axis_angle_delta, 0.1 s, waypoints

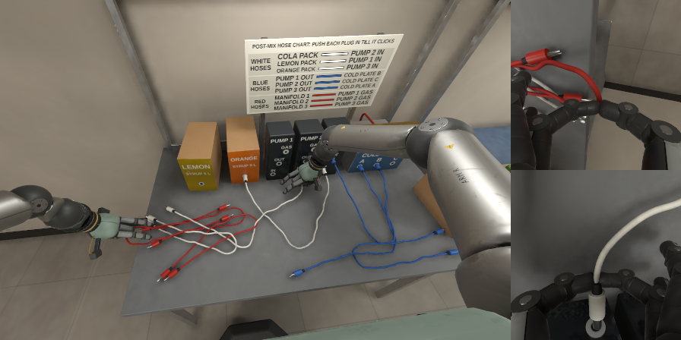R 653 -273 23, 9 21 -97, -9 97 20, 0, tips 0 -9 127, 23 77 145, 0 8 129, -23 77 145. L 501 393 50, 17 -19 -97, 0 98 -20, 0, tips 0 11 131, 23 -78 145, 0 -3 133, -23 -78 145. Base. Camera 134 -9 741, 66 -9 -75, -13 -99 0

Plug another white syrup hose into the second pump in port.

right position: 0.5 0.0 0.1; rotation: -0.16 -0.83 -0.54 1.2; thumb: 0.0 1.8 -1.2; index: 0.0 0.0 0.0; middle: 0.0 -3.0 -2.4; ring: 0.0 0.0 0.1
left position: -0.1 0.0 0.0; rotation: 0.34 -0.15 0.93 0.8; thumb: 0.0 -2.3 -2.0; index: 0.0 0.0 0.0; middle: 0.0 3.2 -3.3; ring: 0.0 -0.1 0.0
base: 0.0 -0.1 0.0
